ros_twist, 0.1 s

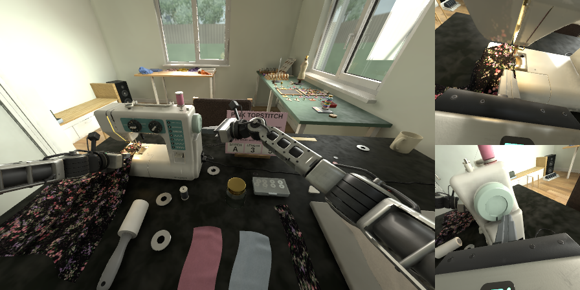R 629 108 200, 33 91 -25, 94 -34 0, 0. L 570 443 94, 87 0 -50, -3 -100 -5, 0. Base. Head 6 34. Camera 127 7 478, 82 8 -56, 10 -99 0

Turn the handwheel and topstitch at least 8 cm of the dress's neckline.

right_twist: {linear: {x: 0.063, y: 0.003, z: 0.078}, angular: {x: 0.00, y: 0.00, z: 0.00}}
right_gripper: {position: 0.000}
left_twist: {linear: {x: 0.000, y: 0.000, z: 0.000}, angular: {x: 0.00, y: 0.00, z: 0.00}}
left_gripper: {position: 0.000}
cmd_vel: {linear: {x: 0.000, y: 0.000}, angular: {z: 0.00}}
head: {pan: 0.00, tilt: 0.00}
